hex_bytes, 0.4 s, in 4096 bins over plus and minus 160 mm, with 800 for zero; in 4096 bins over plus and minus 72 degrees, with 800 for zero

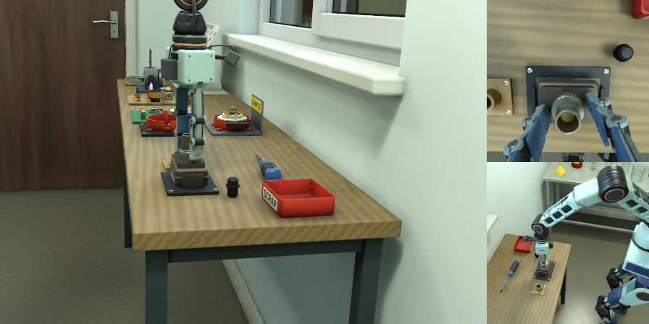R -93 260 1053, 1 100 0, 48 0 -88, 52. Base. Camera 1139, 1 26 96, 100 -4 0

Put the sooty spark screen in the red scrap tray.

80A80A6508008008009FF800800800
